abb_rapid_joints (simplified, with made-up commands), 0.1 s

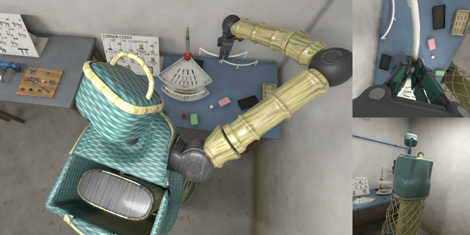R joints 124 39 47 107 110 65 -47, 727 -195 355, 1 0 -100, -98 -19 -1, 11. Torso joints 735. Base. Camera -36 -225 1297, 31 17 -94, 32 -94 -6
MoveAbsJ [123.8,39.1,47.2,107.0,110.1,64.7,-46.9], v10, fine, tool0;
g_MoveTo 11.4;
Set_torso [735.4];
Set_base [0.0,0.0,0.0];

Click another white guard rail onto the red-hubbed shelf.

MoveAbsJ [125.4,37.4,47.8,113.1,109.6,62.9,-39.8], v400, fine, tool0;
g_MoveTo 0.0;
